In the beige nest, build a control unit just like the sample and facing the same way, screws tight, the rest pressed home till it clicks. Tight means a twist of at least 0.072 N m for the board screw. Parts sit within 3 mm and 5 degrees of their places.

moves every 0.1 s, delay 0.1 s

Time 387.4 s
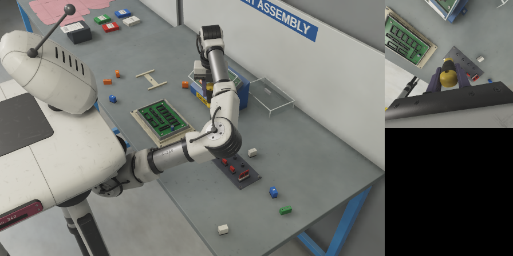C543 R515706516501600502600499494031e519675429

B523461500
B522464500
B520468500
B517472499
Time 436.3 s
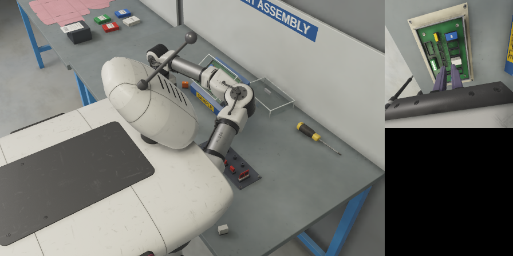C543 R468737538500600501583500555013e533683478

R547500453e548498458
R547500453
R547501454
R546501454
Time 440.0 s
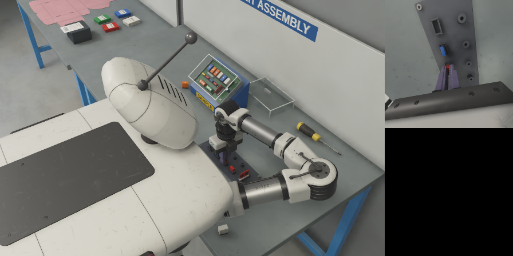C543 R525754483500600500585500552006e579695411

R487470513
R476472523
R465478533
R459485540500499500500
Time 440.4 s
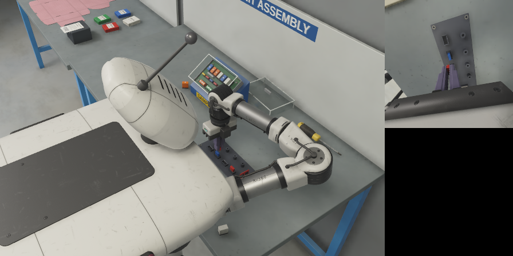C543 R517742490500600500585500552006e577688418

R456491543
R455494543
R455494543501499500500
R456494543
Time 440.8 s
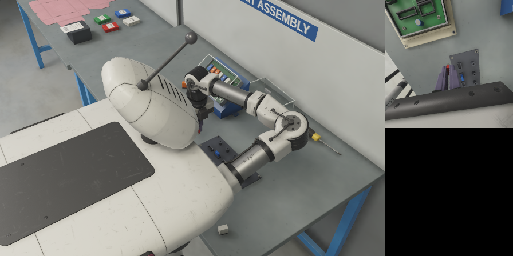C543 R498738508500600499585500553006e566682444

R456495543
R456495543
R456495543500499500500
R456497544
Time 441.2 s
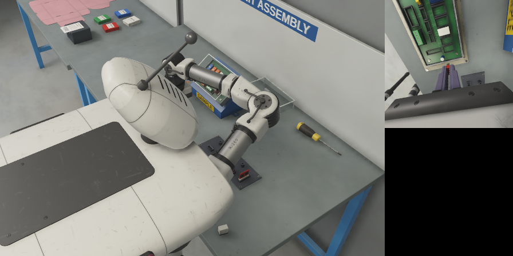C543 R478735526500600499584500554006e549680465

R456500544501499500500
R460506539
R468515531
R480518521
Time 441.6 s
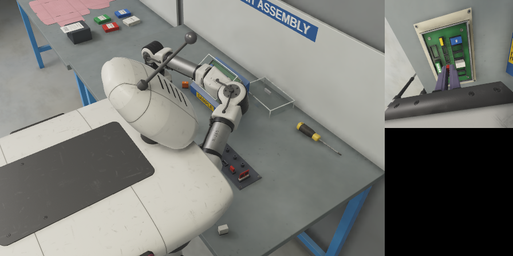C543 R460736543500600499584501555006e528683481

R492515510
R499509503
hold
hold
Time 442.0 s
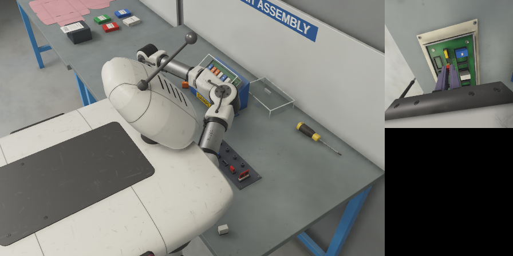C543 R456741547500600500584500555006e522686485

hold
R500501500
hold
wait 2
R500510500500499500500
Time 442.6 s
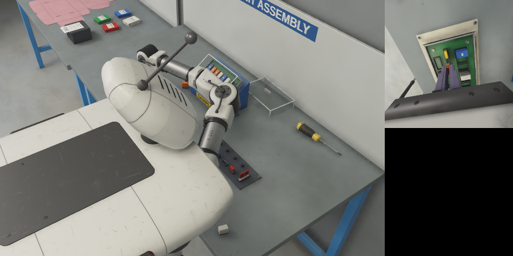C543 R456742547500600500584500555006e522687485

R500518500
R500517500
R500510500
R500507500
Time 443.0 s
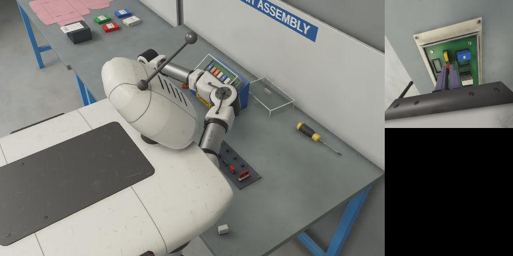C543 R456747547500600500583500555006e523689486

R500507500
R500507500500500501500
R500507501
R500508501
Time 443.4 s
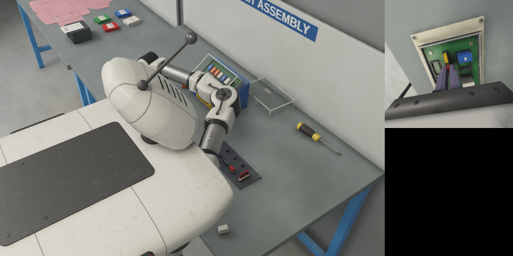C543 R456750547500600500583500555006e523690486

R500510501
hold
hold
R500503501
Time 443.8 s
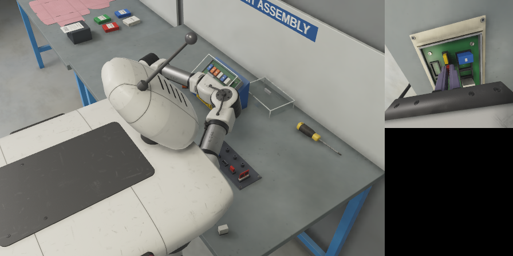C543 R456751547499600500583501555006e523691486

R500500501500500500515
R500500501500500500506
R499500501501500500500
hold
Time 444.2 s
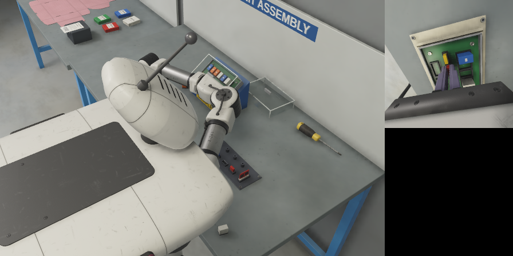C543 R456751547500600499583501555006e523691486

hold
R500500500
R501498499
R501489500
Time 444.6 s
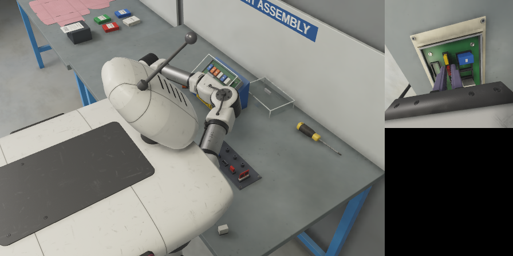C543 R456751547500600500583500555012e523691486

R502480499
R510472491
R521471481
R534478470
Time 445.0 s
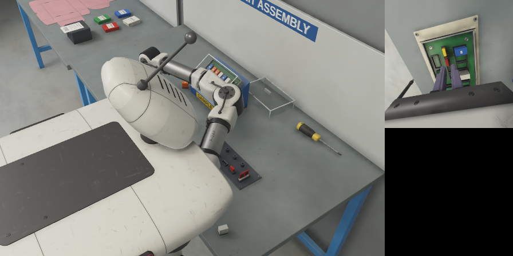C543 R459741545499600500583500555012e525687484

R543488462499500500509e547492469
R547495459
R548499458
R548500457
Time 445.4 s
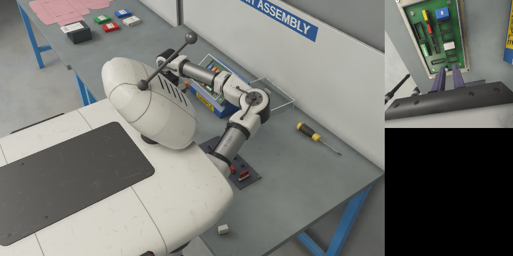C543 R478737529499600500583500555021e544682471

R547501457
R547501457
R548502458
R548504458
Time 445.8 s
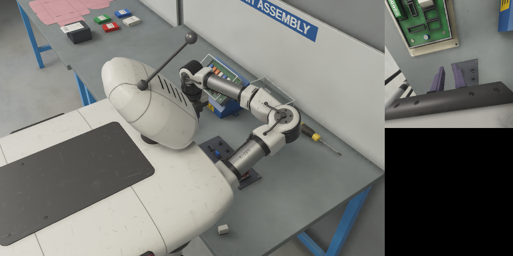C543 R498737511500600501583500555021e562682451

R546508459
R538515466
R528521475
R515519486
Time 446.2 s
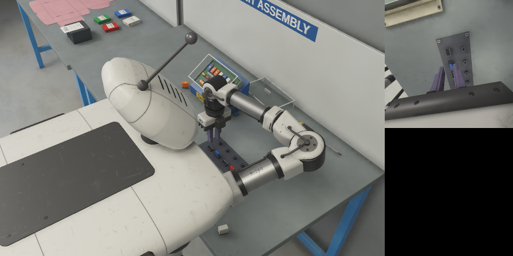C543 R516741495499600500583500555021e574685427

R506512494
R501505499
hold
hold
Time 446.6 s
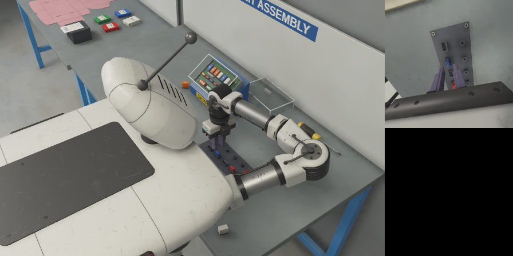C543 R519746493500600500583500555021e576688422

hold
R500501500
hold
R500500500
hold
R500501500
R499511499500502500500e502507501
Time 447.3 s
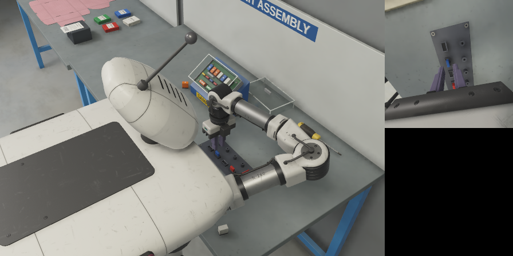C543 R519746493500600500583500555021e576688422

R498520499500503500500e503511502
R498521499
R499517499
R500510500
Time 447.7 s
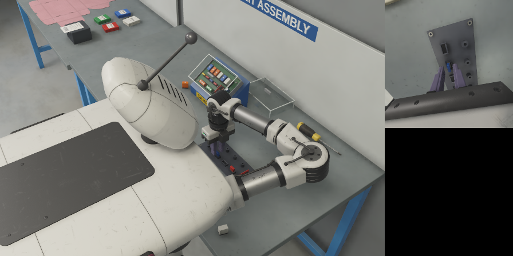C543 R518754492500600500585500553021e577692423

R500504500
R500501500
hold
hold
R500500500500500500479
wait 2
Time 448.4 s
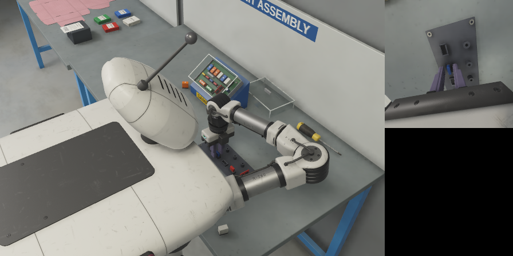C543 R518756492500600500585500553021e577693424

hold
hold
hold
R500495500
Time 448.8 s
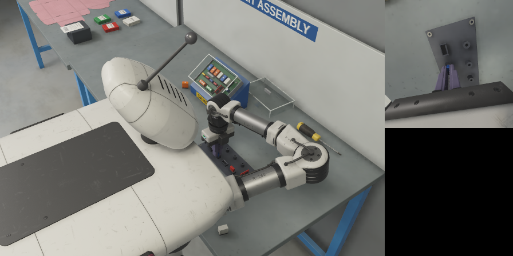C543 R518756492500600500585500553006e577693424

R500486500
R495475505
R484468514
R471469525
